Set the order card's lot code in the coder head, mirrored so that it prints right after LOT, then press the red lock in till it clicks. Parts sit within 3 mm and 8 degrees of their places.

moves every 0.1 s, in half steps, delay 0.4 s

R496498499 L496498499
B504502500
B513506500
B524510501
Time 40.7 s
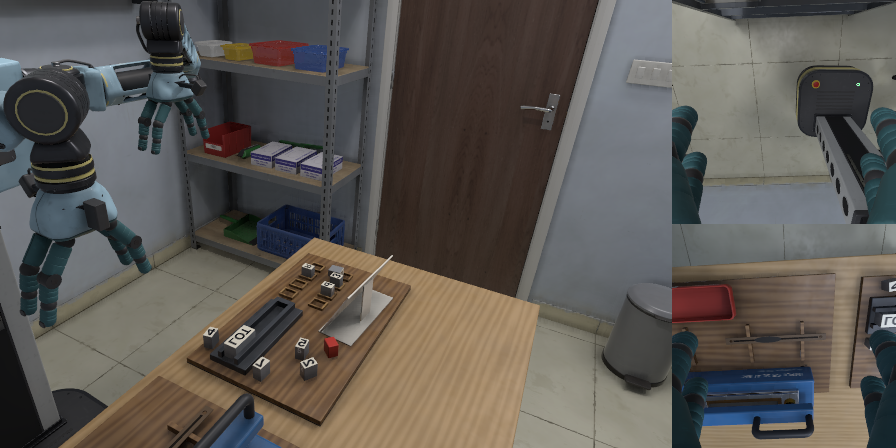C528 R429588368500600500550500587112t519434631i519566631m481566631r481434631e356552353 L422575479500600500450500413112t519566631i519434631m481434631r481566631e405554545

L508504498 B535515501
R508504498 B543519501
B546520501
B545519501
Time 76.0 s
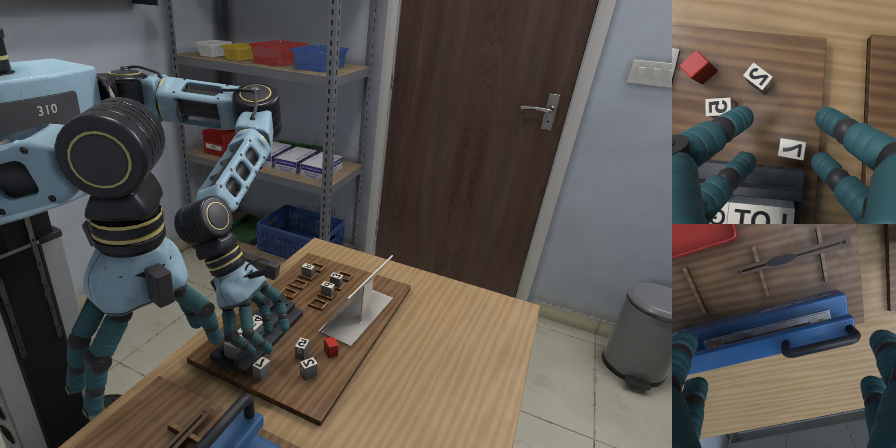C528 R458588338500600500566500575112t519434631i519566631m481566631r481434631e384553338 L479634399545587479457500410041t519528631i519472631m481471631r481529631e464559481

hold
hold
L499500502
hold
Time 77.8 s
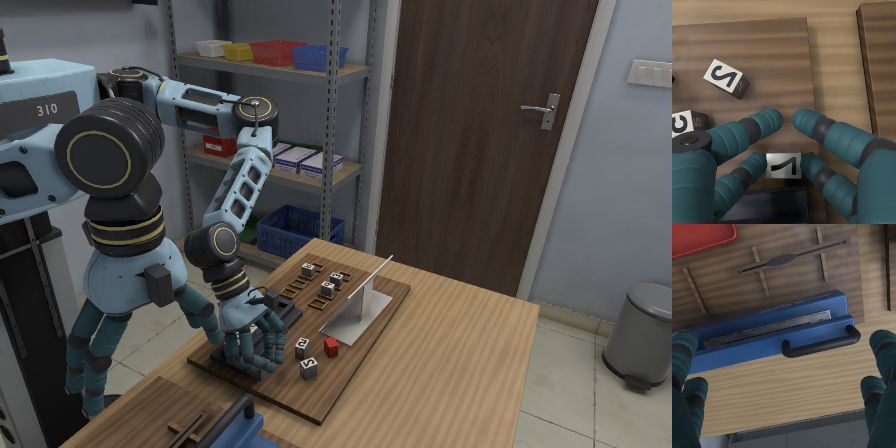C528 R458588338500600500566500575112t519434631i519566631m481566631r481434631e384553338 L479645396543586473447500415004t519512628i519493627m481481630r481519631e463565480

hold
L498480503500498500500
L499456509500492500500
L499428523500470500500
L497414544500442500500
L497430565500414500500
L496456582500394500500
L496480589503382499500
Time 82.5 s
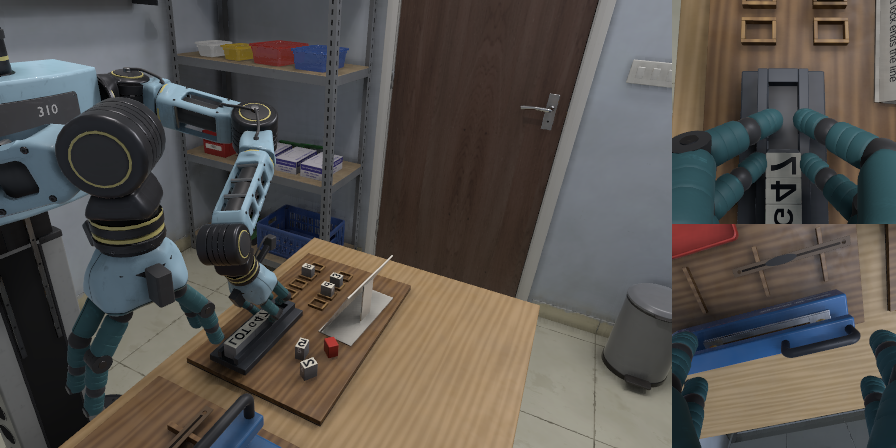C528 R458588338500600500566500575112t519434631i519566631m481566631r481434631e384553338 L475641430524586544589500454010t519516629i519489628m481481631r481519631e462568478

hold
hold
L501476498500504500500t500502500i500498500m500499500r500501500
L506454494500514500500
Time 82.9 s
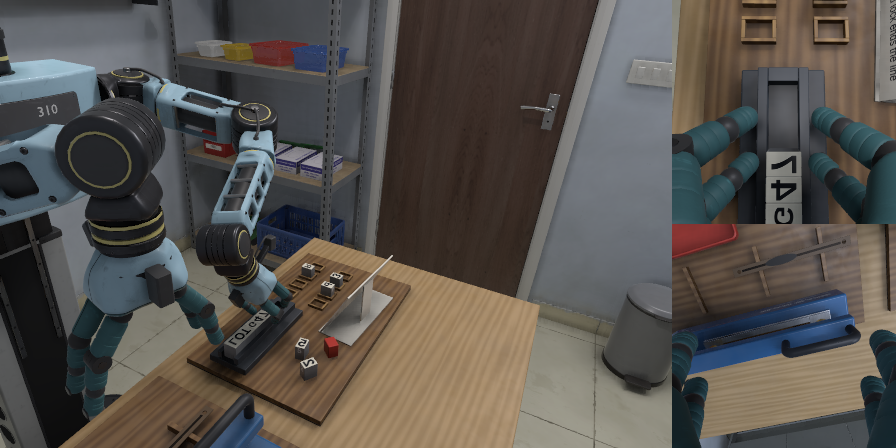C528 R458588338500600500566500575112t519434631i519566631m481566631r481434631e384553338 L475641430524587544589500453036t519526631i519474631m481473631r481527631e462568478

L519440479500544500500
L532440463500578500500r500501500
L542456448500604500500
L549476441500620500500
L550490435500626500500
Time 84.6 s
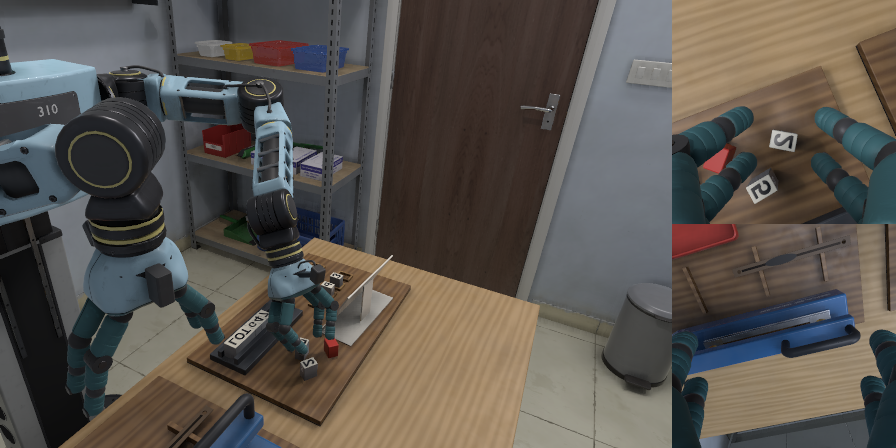C528 R458588338500600500566500575112t519434631i519566631m481566631r481434631e384553338 L497634398530588462421501439040t519528631i519472631m481472631r481528631e464558489

L497502501
hold
hold
L500510500
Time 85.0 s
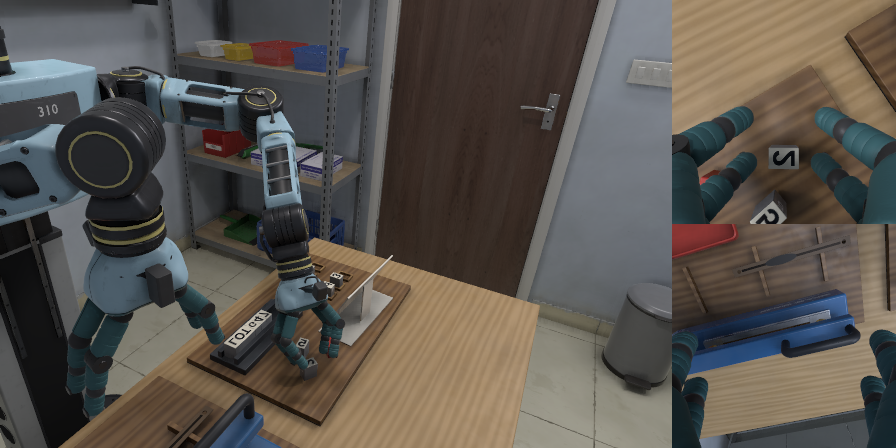C528 R458588338500600500566500575112t519434631i519566631m481566631r481434631e384553338 L499640397525587458414500449040t519528631i519472631m481472631r481528631e464562488

L500522500t500494500i500506500m500505500r500494500
L500526500t500488500i500512500m500511500r500488500
L498524499t500488500i500512500m500511500
L497518501t500498499i500504499m500504499r500496499
L497512501t500496498i500508497m500508497r500492497
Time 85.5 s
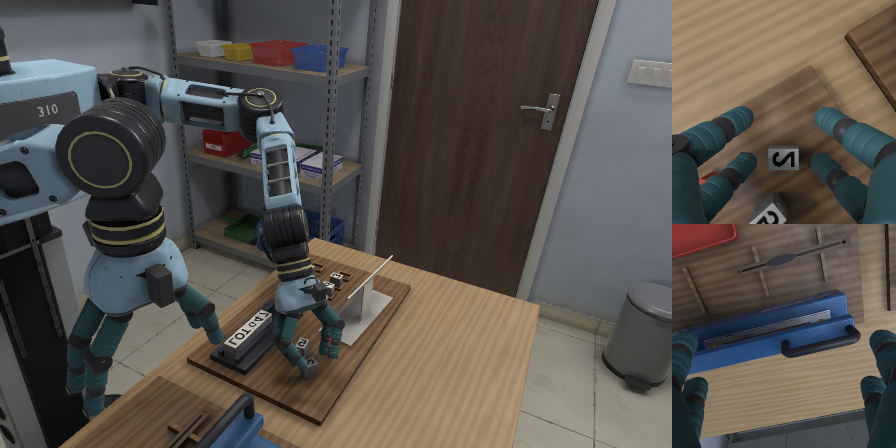C528 R458588338500600500566500575112t519434631i519566631m481566631r481434631e384553338 L499640397525587457414500449040t519528631i519472631m481472631r481528631e464562488

Lt500494498i500511496m500513496r500488496
Lt500493498m500513496r500488496
hold
hold
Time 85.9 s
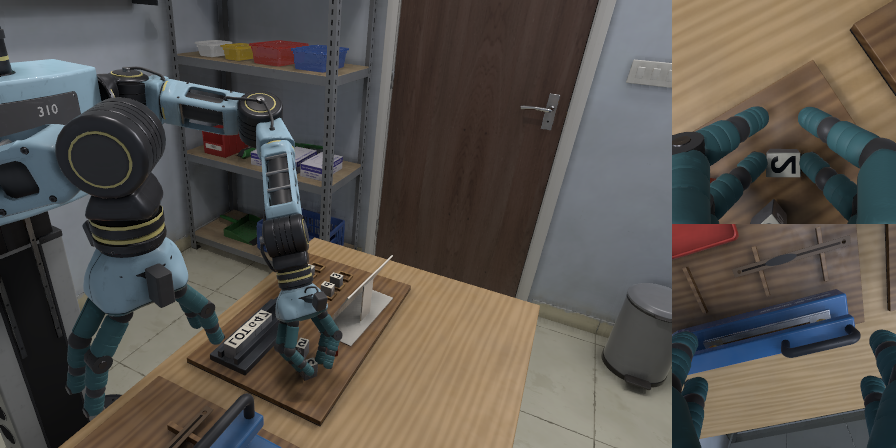C528 R458588338500600500566500575112t519434631i519566631m481566631r481434631e384553338 L499644396525587457414500449019t519517631i519482631m481480631r481520631e464565487

L498480503
L494456508500506500500
L481428526500522500500
L463416548500542500500
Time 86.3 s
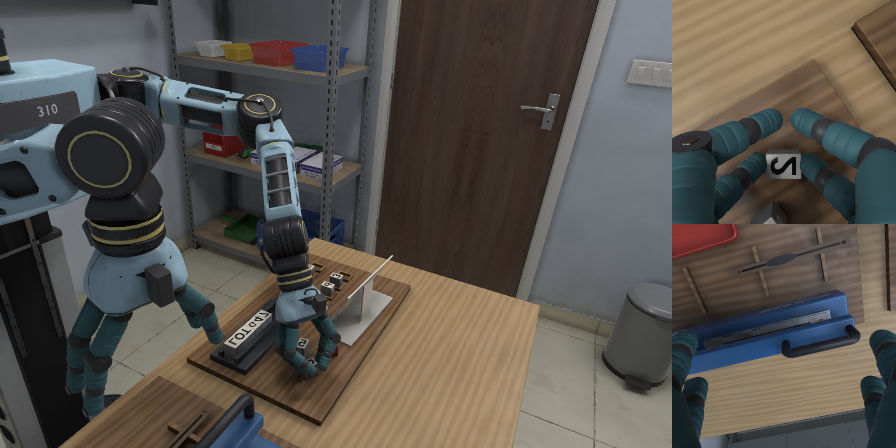C528 R458588338500600500566500575112t519434631i519566631m481566631r481434631e384553338 L499645396525587457414500449004t519512629i519492627m481481630r481518630e464565487

L443430578500568500500
L427454598499588502500
L420478610499598502500
L420492610499600502500
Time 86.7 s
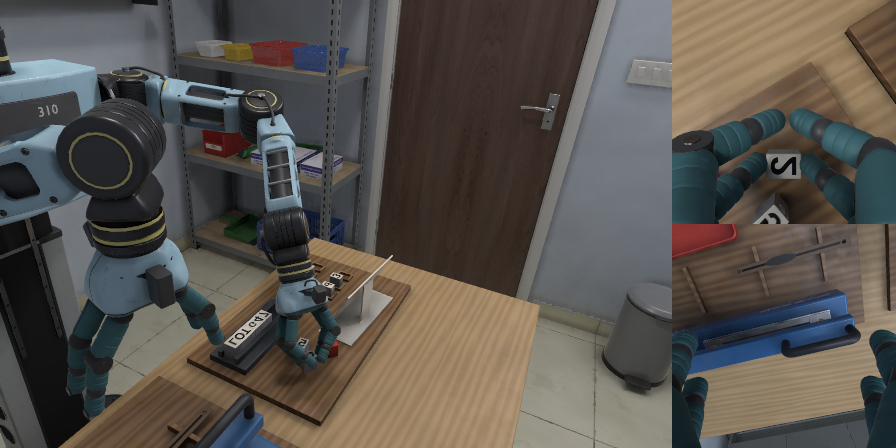C528 R458588338500600500566500575112t519434631i519566631m481566631r481434631e384553338 L498640398524587456412500452002t519511628i519493627m481481630r481519630e464562490

L426500600501590503500
L436504585501578503500e479506553
L452512562501558503500
L467516543501540503500
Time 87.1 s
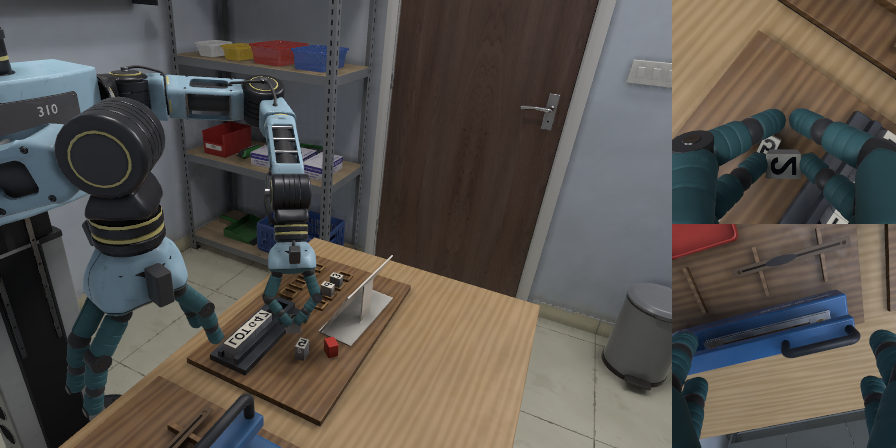C528 R458587338500600500566500575112t519434631i519566631m481566631r481434631e384553338 L488631412505587450400501493002t519511628i519493627m481481630r481519630e462560508

L481514526501524503500
hold
hold
hold
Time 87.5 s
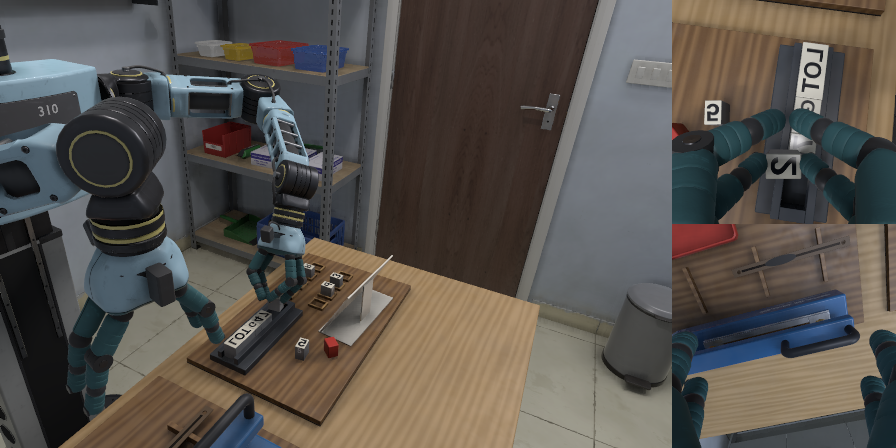C528 R458587338500600500566500575112t519434631i519566631m481566631r481434631e384553338 L477631426482587454407501537002t519511628i519493627m481481630r481519630e458561520

hold
L497506498
L496514495
L496520495
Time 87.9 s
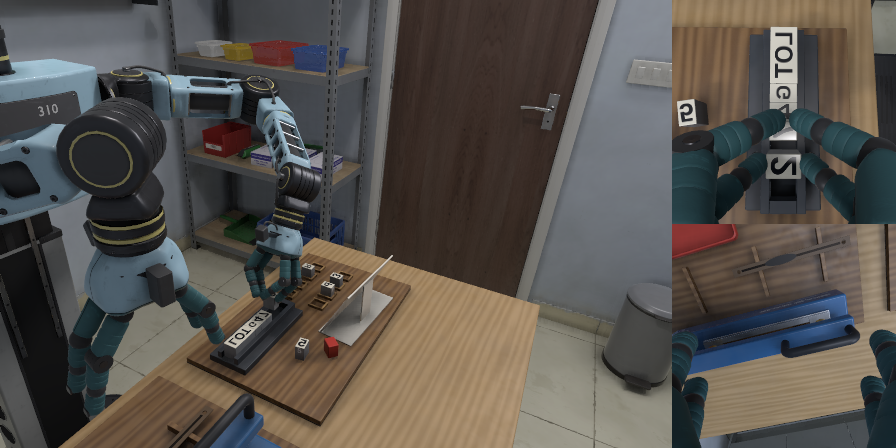C528 R458588338500600500566500575112t519434631i519566631m481566631r481434631e384553338 L475633430477587456411500546002t519511628i519493627m481481630r481519630e457562521

L496520495
L495518497
L495514497
L497512498
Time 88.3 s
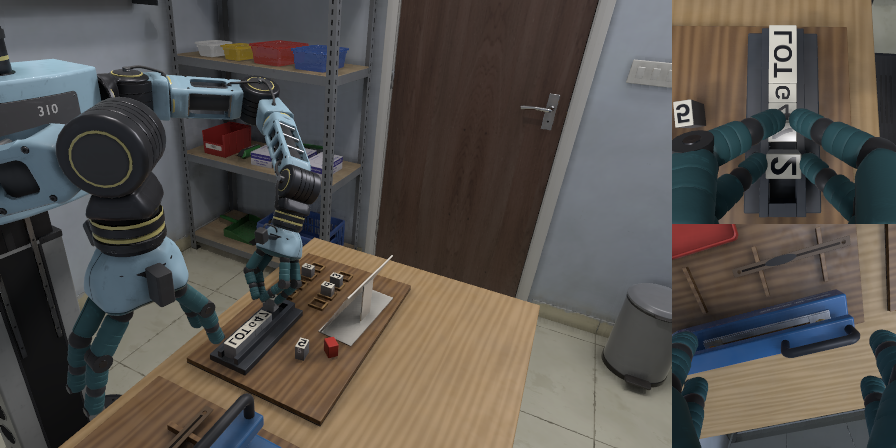C528 R458588338500600500566500575112t519434631i519566631m481566631r481434631e384553338 L474635429476587456411500546002t519511628i519493627m481481630r481519630e458562520

L497510498
L498508499
hold
hold
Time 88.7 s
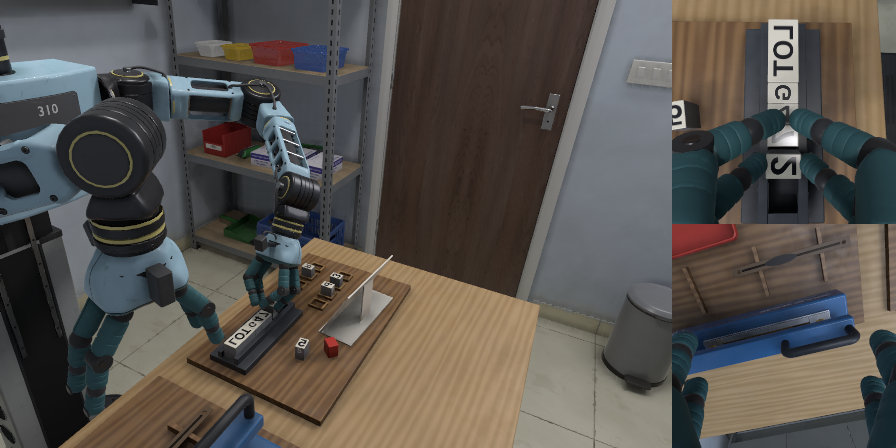C528 R458588338500600500566500575112t519434631i519566631m481566631r481434631e384553338 L474638429476587456411499546002t519511628i519493627m481481630r481519630e458563519

hold
L496502499
L495506497
L494508494
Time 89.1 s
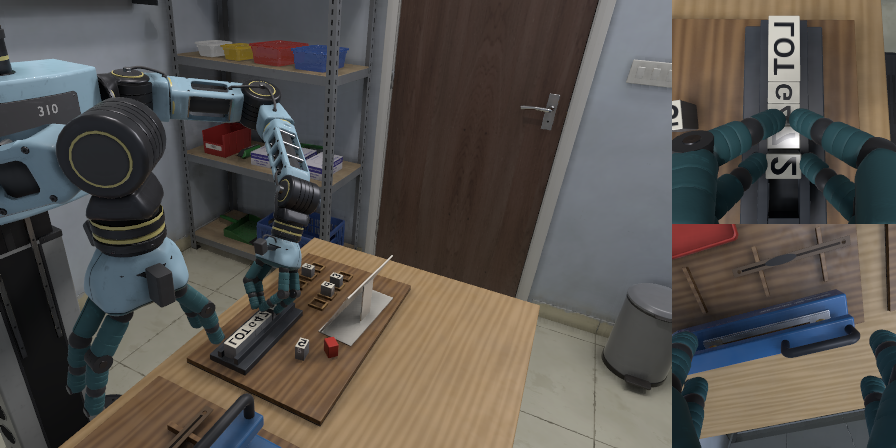C528 R458588338500600500566500575112t519434631i519566631m481566631r481434631e384553338 L474639428477587456411500546002t519511628i519493627m481481630r481519630e458564518

L496508495
hold
L497502498i500499500
Lt500504501i500495501m500507498r500493498
Lt500510502i500487503m500499500r500501500
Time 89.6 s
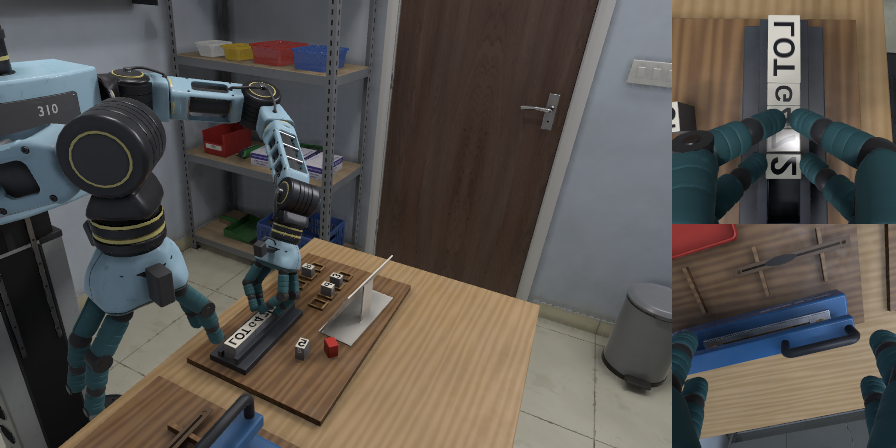C528 R458588338500600500566500575112t519434631i519566631m481566631r481434631e384553338 L474641428477587456411500546002t519511628i519493627m481481630r481519630e458565518

Lt500514503i500482504m500493501r500507501
Lt500512502i500485503m500492501r500508501
Lm500493501r500507501
Lm500497500r500504500
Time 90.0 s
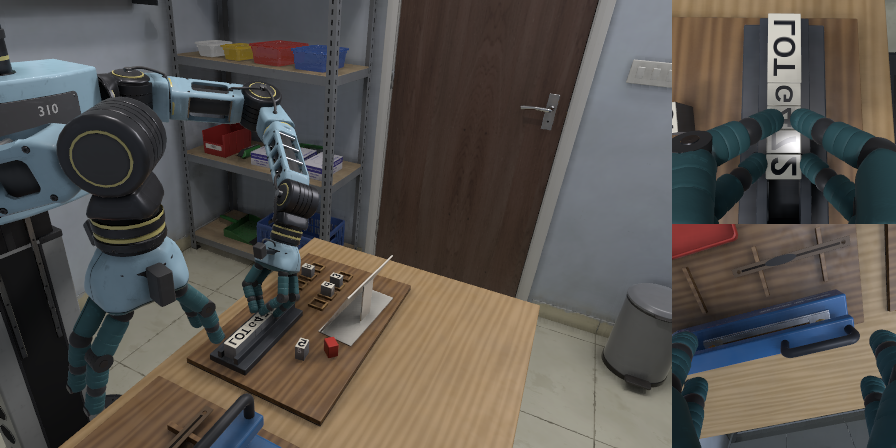C528 R458588338500600500566500575112t519434631i519566631m481566631r481434631e384553338 L474641428477587456411500546006t519513629i519491628m481481630r481519630e459565517

Li500498500r500501500
hold
hold
L498478499501494498500t500502500i500498500m500498500r500501500
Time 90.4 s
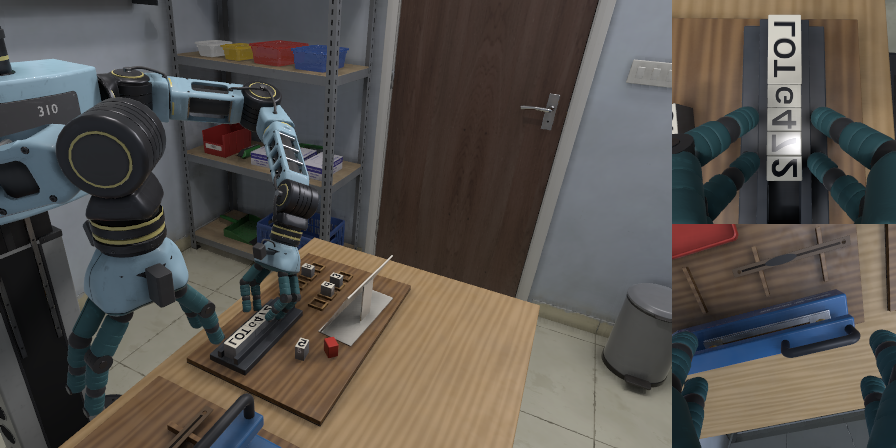C528 R458588338500600500566500575112t519434631i519566631m481566631r481434631e384553338 L474641427477587456411500546035t519526631i519475631m481474631r481526631e459565517

L503456495501486498500
L517440482501456498500
L530440469500426500500r500501500
L541456460500398500500e506468492
L547474454498384499500
L551488452498378499500
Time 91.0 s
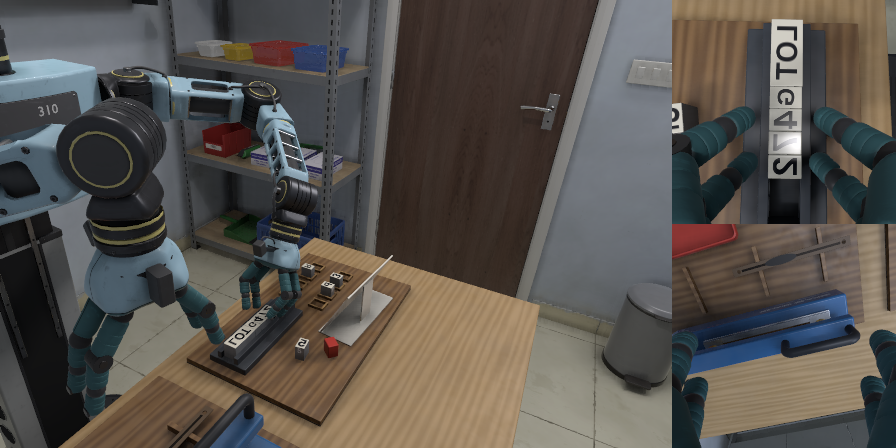C528 R458588338500600500566500575112t519434631i519566631m481566631r481434631e384553338 L474638427478587456410500544039t519528631i519473631m481472631r481527631e458564518

L551494452497374498500
L551498452497372498500
L550502454498374496500
L544518459498386496500
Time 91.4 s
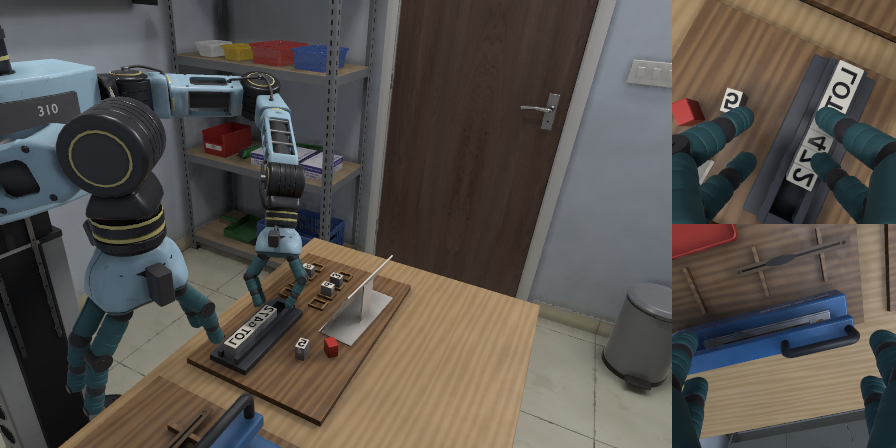C528 R458587338500600500566500575112t519434631i519566631m481566631r481434631e384553338 L481631422502588452400500496041t519529631i519472631m481472631r481528631e459559518

L537534467499402494500e512524395
L523546479501432496500
L512546489501460496500
L505534496
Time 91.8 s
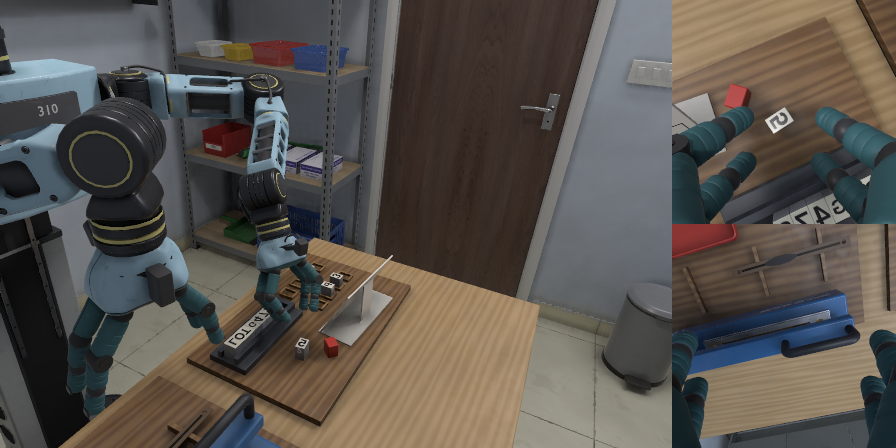C528 R458588338500600500566500575112t519434631i519566631m481566631r481434631e384553338 L490631414532588465427499432041t519529631i519472631m481472631r481528631e463559506

L500518500
hold
hold
hold
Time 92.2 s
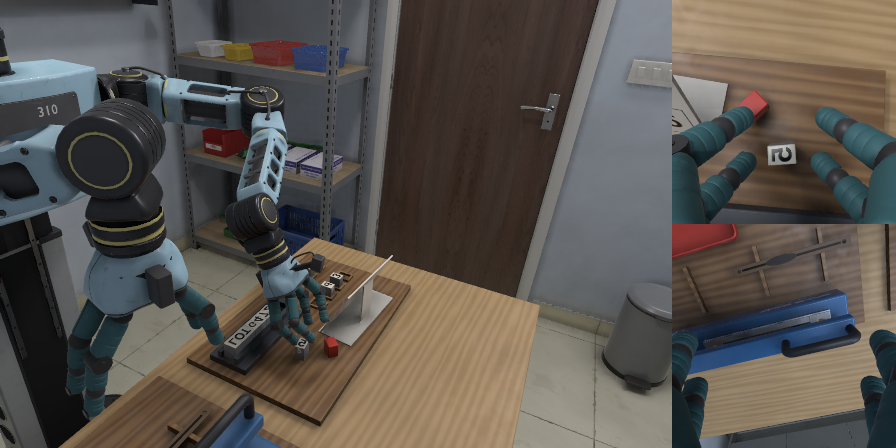C528 R458588338500600500566500575112t519434631i519566631m481566631r481434631e384553338 L496637410546587482463500407041t519529631i519472631m481472631r481528631e464563492

L499512504500496500500
L501524506t500494500i500506500m500506500r500494500
L501528506500496500500t500488500i500512500m500512500r500488500
L498526503t500488500i500512500m500512500r500488500
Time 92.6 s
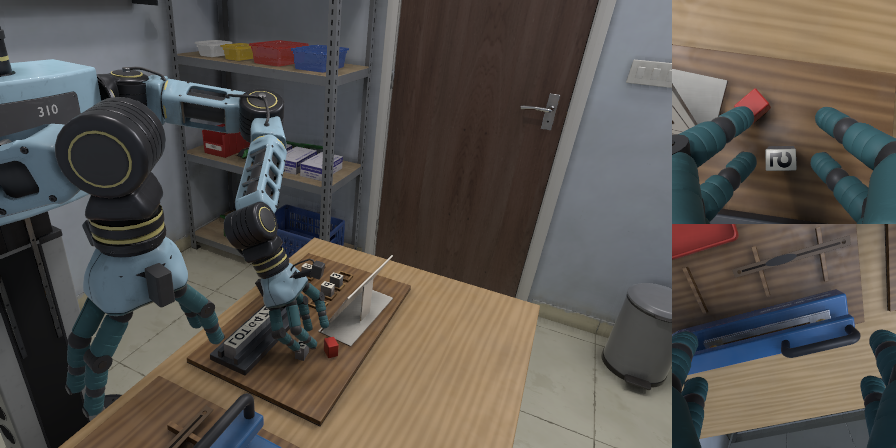C528 R458588338500600500566500575112t519434631i519566631m481566631r481434631e384553338 L496640410547587483466500406041t519529631i519472631m481472631r481528631e464564490

L496518502498498499500t500497499i500505499m500505499r500494499
L497512501t500495498i500509497m500509497r500490497
Lt500493497i500511496m500514495r500486495
L499504502
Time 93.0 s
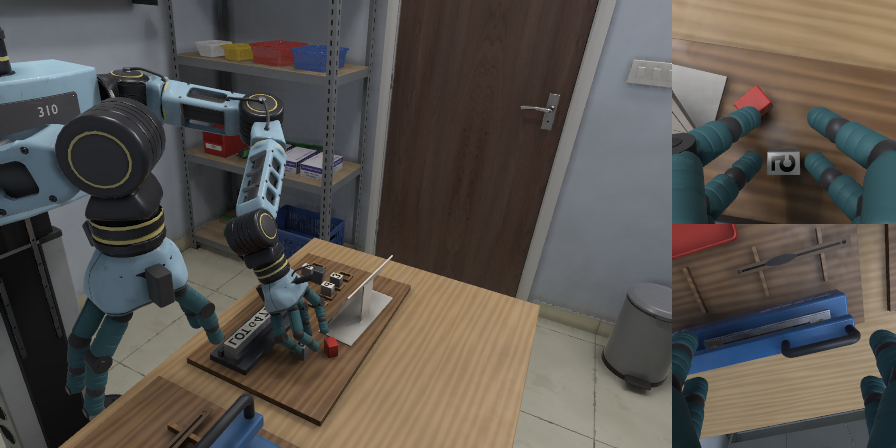C528 R458588338500600500566500575112t519434631i519566631m481566631r481434631e384553338 L497643411547587484468500405026t519521631i519479631m481479631r481521631e464566490

Lt500496499
Li500502499
hold
hold
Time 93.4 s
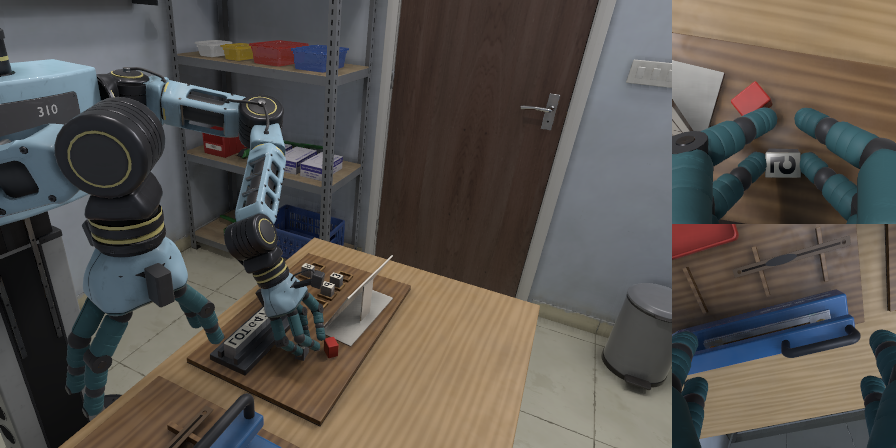C528 R458588338500600500566500575112t519434631i519566631m481566631r481434631e384553338 L496645411548587484469500405007t519513629i519489628m481481631r481518631e464567489

L498480503500502500500
L497454505500510500500
L488426514500534500500
L477414528500562500500
L465432542500590500500
L458458552500610500500
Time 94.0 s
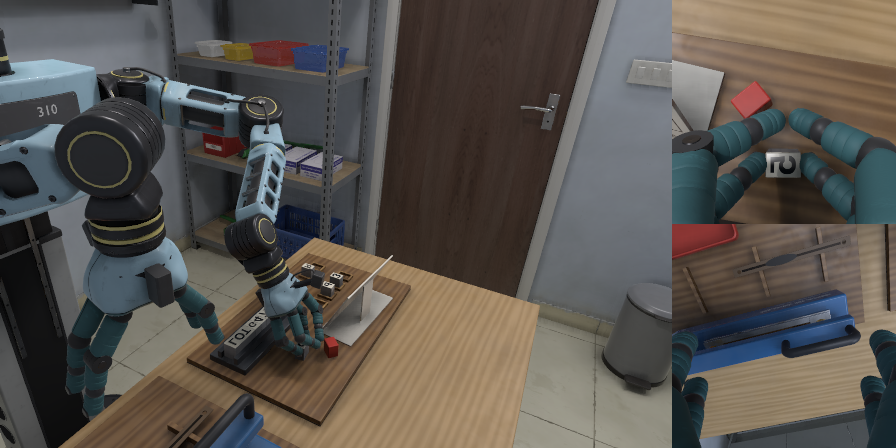C528 R458588338500600500566500575112t519434631i519566631m481566631r481434631e384553338 L496645411547587484468500405002t519511628i519493627m481481631r481518631e464567490

L455480554499622502500
L453492556499626502500
L452496557499626502500
L452496557497624501500e478502550
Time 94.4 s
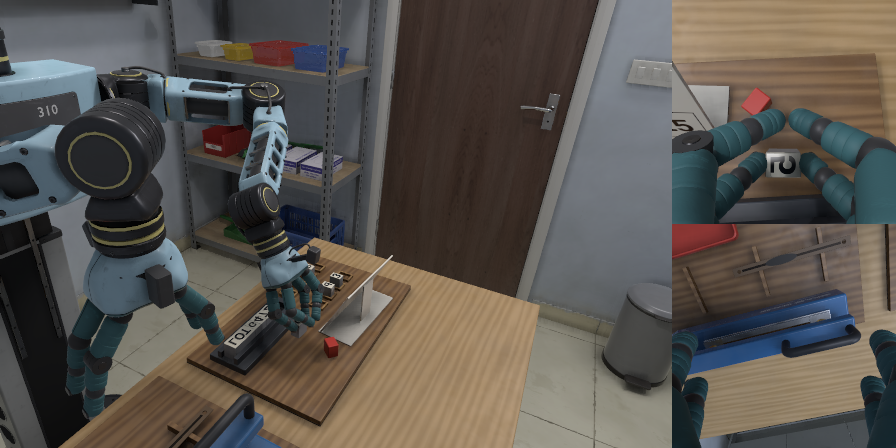C528 R458588338500600500566500575112t519434631i519566631m481566631r481434631e384553338 L493633414541587472443500418002t519511628i519493627m481481631r481518631e463560502

L456498555496618502500
L460502550496606502500
L467510538496582502500
L475514527499558502500
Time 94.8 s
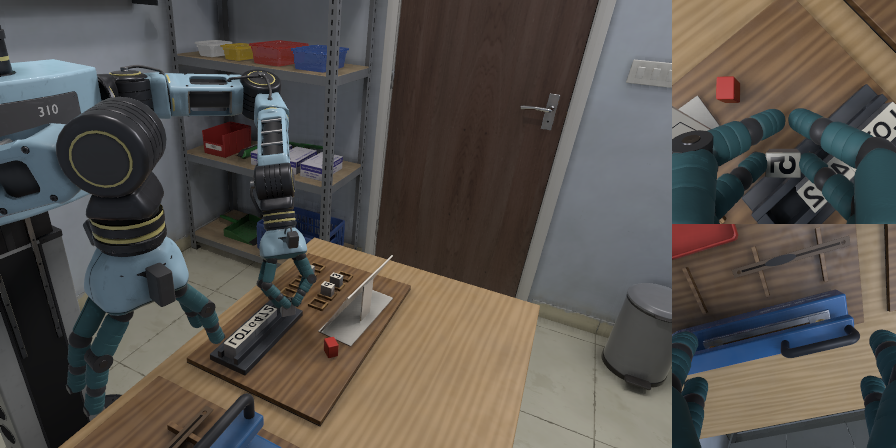C528 R458588338500600500566500575112t519434631i519566631m481566631r481434631e384553338 L485631423513587453404500473002t519511628i519493627m481481631r481518631e459558519

L484514516499532502500
hold
L496502502500506500500
hold
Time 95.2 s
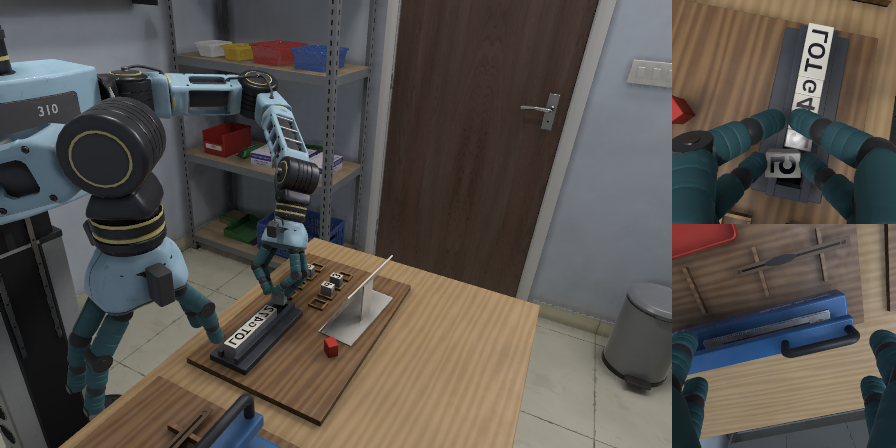C528 R458588338500600500566500575112t519434631i519566631m481566631r481434631e384553338 L479631431484587453405500532002t519511628i519493627m481481631r481518631e456560523

hold
hold
L496506499
L496514499
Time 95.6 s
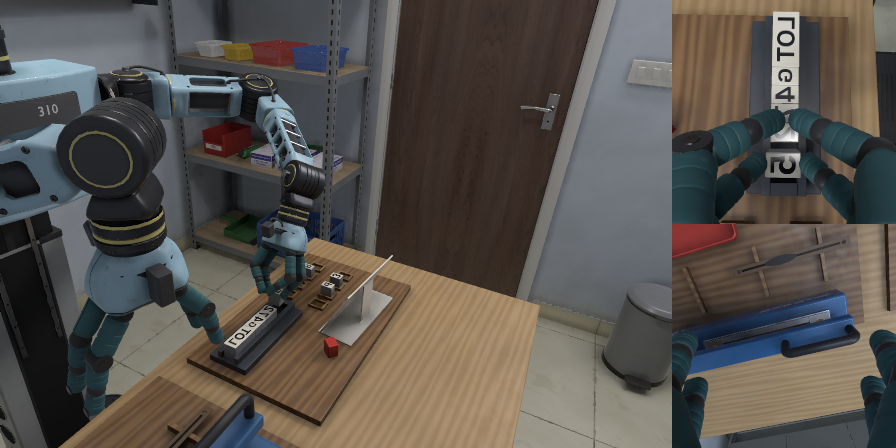C528 R458588338500600500566500575112t519434631i519566631m481566631r481434631e384553338 L477633433477586455411500545002t519511628i519493627m481481631r481518631e456561523

L496520499
L496522499
L496518499
L497514498
L497512498
